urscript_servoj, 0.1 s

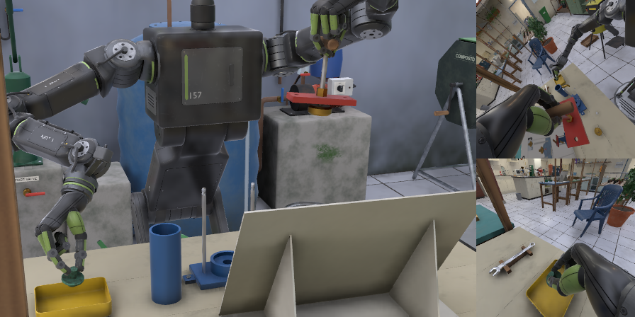R joints 44 66 -56 104 23 -70 129, 555 -424 87, 55 17 -82, 30 -95 1, 2, tips 15 35 124, 16 58 125, 7 45 63, -10 43 56, -22 42 51. L joints 114 22 -77 51 127 -98 -48, 518 93 446, -1 0 -100, 4 100 0, 0, tips 15 -41 123, 24 -53 124, 5 -50 123, -10 -43 56, -22 -42 51. Torso joints 405. Base. Camera 1591 -519 612, -89 35 -30, 36 93 1
servoj([0.7677, 1.1590, -0.9741, 1.8173, 0.3949, -1.2291, 2.2449]) # right
rq_move(251) # right
set_thumb([0.015, 0.035, 0.124]) # right
set_index([0.016, 0.058, 0.125]) # right
set_middle([0.007, 0.045, 0.063]) # right
set_ring([-0.010, 0.043, 0.056]) # right
set_little([-0.022, 0.042, 0.051]) # right
servoj([1.9948, 0.3769, -1.3502, 0.8829, 2.2149, -1.7190, -0.8405]) # left
rq_move(255) # left
set_thumb([0.015, -0.041, 0.123]) # left
set_index([0.024, -0.053, 0.124]) # left
set_middle([0.005, -0.050, 0.123]) # left
set_ring([-0.010, -0.043, 0.056]) # left
set_little([-0.022, -0.042, 0.051]) # left
set_torso([0.405])
set_base([0.000, 0.000, 0.0000])

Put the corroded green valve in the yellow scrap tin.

servoj([0.7365, 1.1423, -0.9810, 1.7765, 0.3603, -1.1851, 2.2622]) # right
rq_move(254) # right
set_thumb([0.016, 0.048, 0.120]) # right
set_index([0.018, 0.045, 0.120]) # right
servoj([1.9991, 0.3753, -1.3483, 0.8782, 2.2171, -1.7216, -0.8400]) # left
set_thumb([0.024, -0.071, 0.107]) # left
set_index([0.018, -0.029, 0.112]) # left
set_middle([0.005, -0.047, 0.122]) # left
set_ring([-0.010, -0.042, 0.056]) # left
set_little([-0.021, -0.041, 0.051]) # left
